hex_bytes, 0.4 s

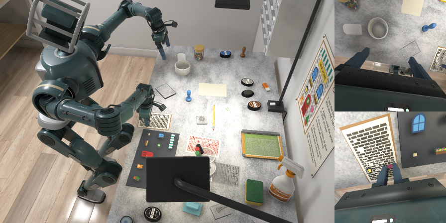R -115 1065 920, 0 100 0, -14 0 -99, 15. L -22 903 1284, 26 96 -5, -17 0 -98, 110. Base. Camera 1086, -1 73 68, 100 2 0

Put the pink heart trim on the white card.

8047FD83B7F37F07FABA2800800800800800800000800800800
